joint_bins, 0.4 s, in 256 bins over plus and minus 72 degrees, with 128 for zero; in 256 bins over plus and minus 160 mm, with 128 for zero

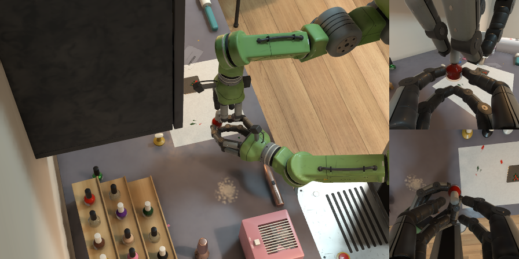R joints -10 -4 91 24 57 -144 161, 530 -122 922, 0 -1 -100, -7 -100 1, 25, tips 18 -21 147, 18 20 146, -18 15 147, -18 -16 146. L joints -20 -34 76 36 101 -37 2, 544 -117 856, 59 -79 -17, -80 -60 0, 22, tips 18 18 146, 18 -20 146, -18 -5 145, -18 5 145. Torso joints 653. Camera 901 776 2319, -17 -52 -84, -96 27 3

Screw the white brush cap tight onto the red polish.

128 128 127 130 129 126 118 49 128 130 128 128 126 129 128 128 128 128 128 128 128 128 128 128 128 128 128 15 128 128 128 128 128 128 128 128 128 128 128 128 128
